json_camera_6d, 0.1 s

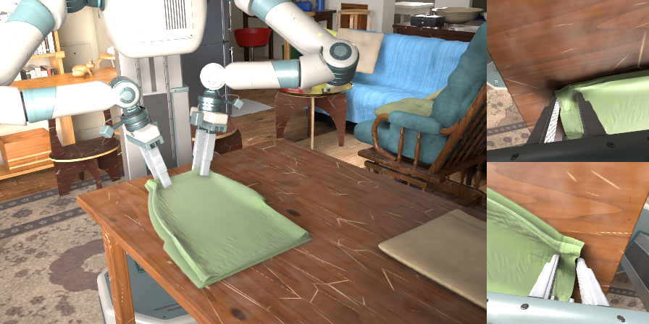R -215 48 1373, 30 85 45, -56 -22 80, 35. L -119 20 1434, -16 97 16, 56 23 -80, 35. Base. Camera 567, -3 -93 -37
{"right": {"position": [-0.215, 0.048, 1.373], "rotation": [-0.772, 0.486, -0.410, -0.563, -0.222, 0.796], "gripper": 0.035}, "left": {"position": [-0.119, 0.020, 1.434], "rotation": [0.814, 0.033, 0.581, 0.560, 0.225, -0.797], "gripper": 0.035}, "base": [0.000, 0.000, 0.000]}

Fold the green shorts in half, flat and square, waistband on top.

{"right": {"position": [-0.214, 0.051, 1.371], "rotation": [-0.772, 0.487, -0.410, -0.563, -0.224, 0.795], "gripper": 0.032}, "left": {"position": [-0.117, 0.023, 1.432], "rotation": [0.811, 0.031, 0.584, 0.564, 0.226, -0.795], "gripper": 0.032}, "base": [0.000, 0.000, 0.000]}
